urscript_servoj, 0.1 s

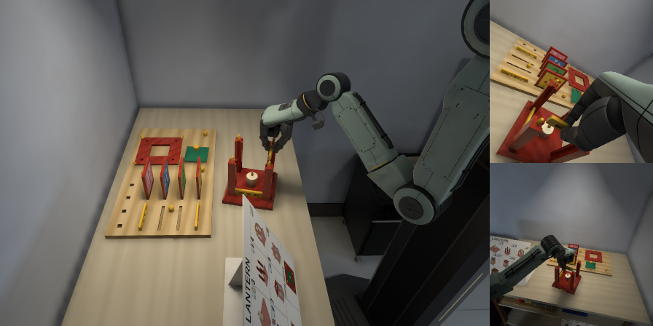R joints 68 -7 130 20 -87 -28, 313 -341 208, 4 -6 -100, 82 -56 7, 0, tips 20 44 149, 22 67 150, 8 53 78, -14 51 69. Torso joints 749. Base. Camera 648 402 846, -24 -71 -66, -96 29 3
servoj([1.1863, -0.1195, 2.2665, 0.3536, -1.5161, -0.4972])
rq_move(255)
set_thumb([0.020, 0.044, 0.149])
set_index([0.022, 0.067, 0.150])
set_middle([0.008, 0.053, 0.078])
set_ring([-0.014, 0.051, 0.069])
set_torso([0.749])
set_base([0.000, 0.000, 0.0000])

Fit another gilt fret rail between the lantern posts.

servoj([1.1868, -0.1341, 2.2477, 0.3568, -1.4792, -0.5098])
set_thumb([0.021, 0.051, 0.147])
set_index([0.023, 0.059, 0.149])
set_base([0.000, 0.000, -0.0003])
